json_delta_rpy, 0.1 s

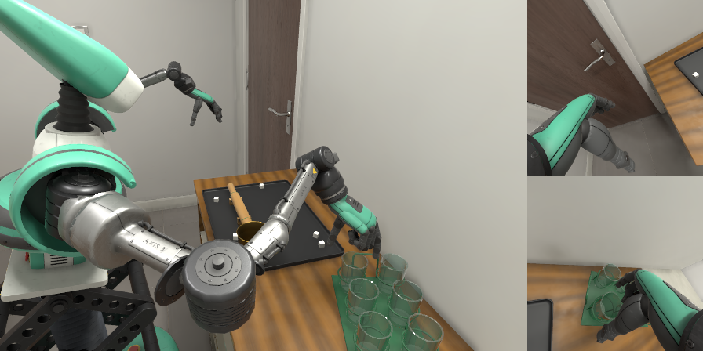R 576 -368 932, 0 0 -100, 63 -78 0, 61, tips 15 -6 125, 15 96 125, 6 44 74, -10 40 66, -21 39 60. L 503 416 1023, 0 0 -100, -100 -7 0, 96, tips 15 12 123, 21 -104 125, 4 -107 126, -13 -107 122, -28 -103 103. Base. Camera 117 -775 1387, 43 79 -44, 88 -47 2

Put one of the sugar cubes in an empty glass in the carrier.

{"right": {"position": {"x": 4.3, "y": 20.0, "z": -5.0}, "grip": 0.48, "index": {"index_x": -0.5, "index_y": -2.9, "index_z": 0.1}}}
